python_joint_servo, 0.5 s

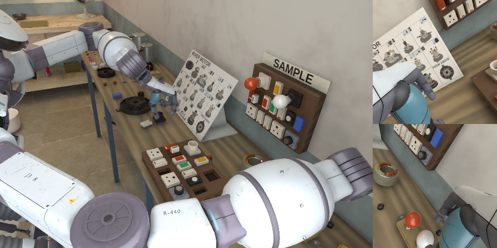R joints 127 63 -85 57 110 -66 -39, 869 -624 114, 0 1 -100, 87 50 1, 32, tips 21 21 153, 21 94 155, 9 54 93. L joints 131 34 -90 122 59 -90 90, 680 -8 114, 1 0 -100, -100 -4 -1, 28, tips 21 -25 153, 22 -92 155, 9 -54 93. Torso joints 298. Camera 314 -902 686, 39 74 -54, 90 -44 4
right.servo_j([2.213, 1.101, -1.485, 1.003, 1.924, -1.145, -0.686])
right.gripper.move(0.032)
right.move_thumb(0.021, 0.021, 0.153)
right.move_index(0.021, 0.094, 0.155)
right.move_middle(0.009, 0.054, 0.093)
left.servo_j([2.293, 0.592, -1.565, 2.127, 1.026, -1.579, 1.572])
left.gripper.move(0.028)
left.move_thumb(0.021, -0.025, 0.153)
left.move_index(0.022, -0.092, 0.155)
left.move_middle(0.009, -0.054, 0.093)
torso.move(0.298)

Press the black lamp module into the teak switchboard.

right.servo_j([2.210, 1.099, -1.485, 0.999, 1.926, -1.144, -0.689])
right.move_index(0.021, 0.095, 0.155)
right.move_middle(0.008, 0.055, 0.092)
left.servo_j([2.254, 0.824, -1.586, 2.162, 0.987, -1.459, 1.417])
left.move_index(0.021, -0.092, 0.154)
left.move_middle(0.008, -0.054, 0.092)
torso.move(0.299)
